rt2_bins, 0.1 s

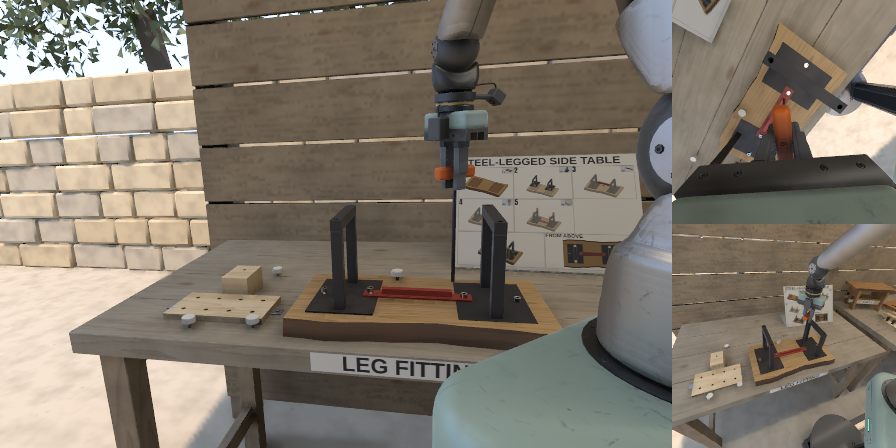R 474 -154 254, 0 -1 -100, -100 5 0, 19. Camera -85 379 355, 86 -45 -22, -47 -88 -4

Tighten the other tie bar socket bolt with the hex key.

0 135 133 133 130 128 163 230
